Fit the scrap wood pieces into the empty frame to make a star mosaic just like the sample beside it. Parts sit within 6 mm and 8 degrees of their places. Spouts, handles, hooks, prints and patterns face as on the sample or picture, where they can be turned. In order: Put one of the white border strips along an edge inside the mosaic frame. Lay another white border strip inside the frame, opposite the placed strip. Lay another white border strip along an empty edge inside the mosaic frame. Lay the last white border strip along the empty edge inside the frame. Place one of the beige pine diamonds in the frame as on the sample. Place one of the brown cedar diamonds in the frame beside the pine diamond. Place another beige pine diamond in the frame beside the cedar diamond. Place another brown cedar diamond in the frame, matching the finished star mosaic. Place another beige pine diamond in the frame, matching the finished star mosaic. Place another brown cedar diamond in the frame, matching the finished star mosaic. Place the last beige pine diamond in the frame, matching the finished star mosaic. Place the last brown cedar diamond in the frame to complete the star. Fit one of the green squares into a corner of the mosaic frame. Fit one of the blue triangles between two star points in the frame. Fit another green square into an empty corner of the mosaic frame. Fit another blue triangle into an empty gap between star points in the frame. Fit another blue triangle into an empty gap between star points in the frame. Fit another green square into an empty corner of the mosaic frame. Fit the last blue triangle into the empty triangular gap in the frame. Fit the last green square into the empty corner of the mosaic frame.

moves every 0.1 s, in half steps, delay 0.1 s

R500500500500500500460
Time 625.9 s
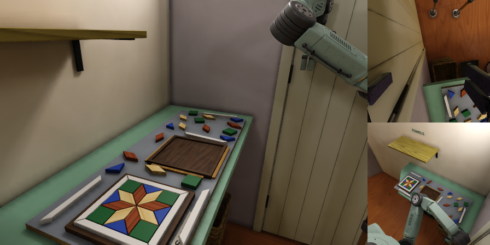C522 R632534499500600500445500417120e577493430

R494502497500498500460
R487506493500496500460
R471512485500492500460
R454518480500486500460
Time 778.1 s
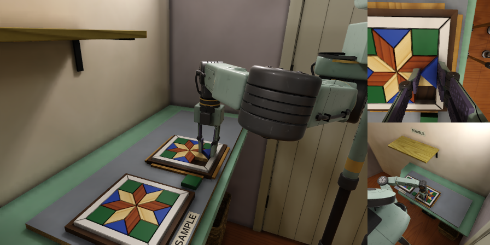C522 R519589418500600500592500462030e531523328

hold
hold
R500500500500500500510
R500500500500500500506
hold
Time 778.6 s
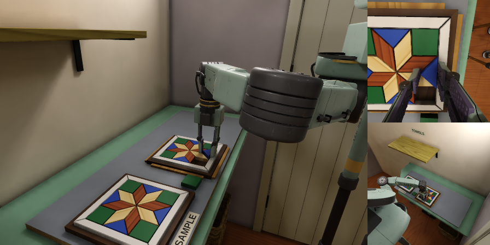C522 R519589418500600500592500462033e532523328

hold
hold
hold
R500490500
R498482498
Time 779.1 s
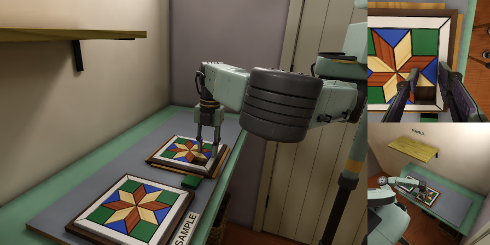C522 R519589418500600500592500462036e532523328

R495476489
R492476479500502500517
R485482464
R479490448500502500500
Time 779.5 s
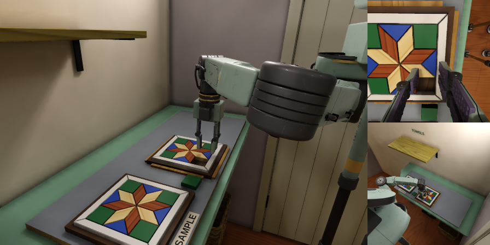C522 R517584413500600500592501461040e536521324

R472496433
R469500423498504500500
R467506421
R467508421500504500500
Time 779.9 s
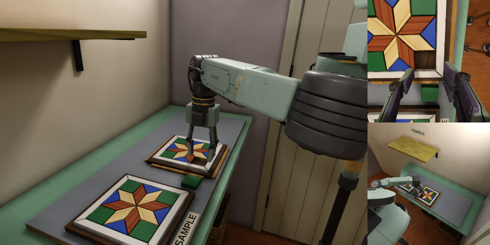C522 R510584397500600500591500459053e548524315

R472510431
R477510444498502500500
R485508462498502500500
R490506477
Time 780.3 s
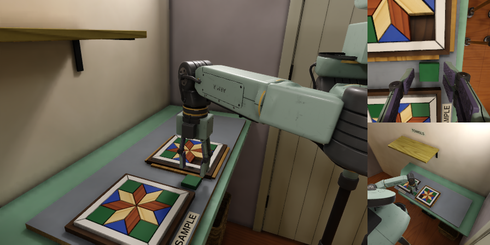C522 R505586385500600500590500457053e556526310

hold
R498500498
hold
hold
R500516502
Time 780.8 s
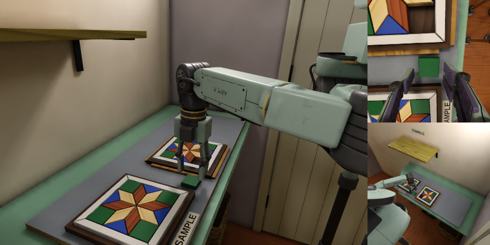C522 R505586383500600500590500457053e556527309

R502532502
R502536500
R500528500500500500483
R500516500
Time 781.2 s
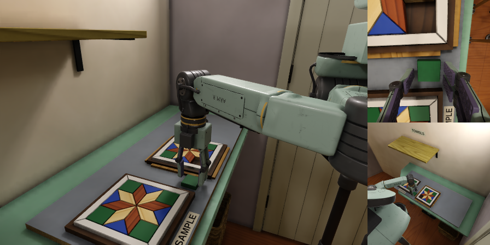C522 R505592383500600500590500457053e556530309

hold
hold
hold
R500492500
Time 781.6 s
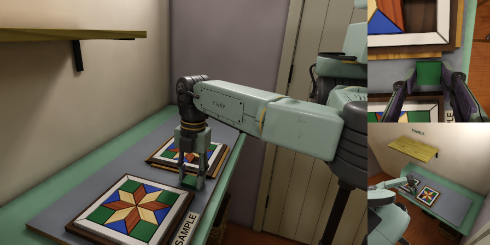C522 R505593383500600500590500457044e556530309

R500482502
R503472508
R506466519
R514472541500498500500
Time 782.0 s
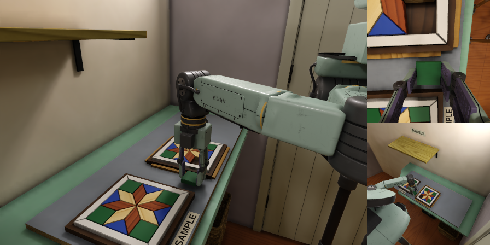C522 R505589385500600500590500457044e555527310

R520482562500494500500
R523494576500494500500
R525502577500494500500
R521504560
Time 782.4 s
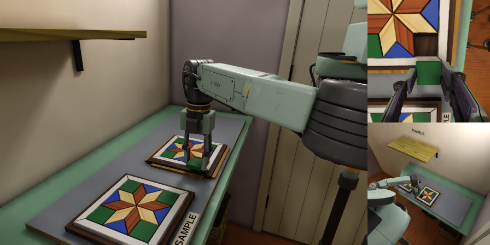C522 R510586399500600499592500460044e544524317

R511504535502498500500
R504502516
hold
hold
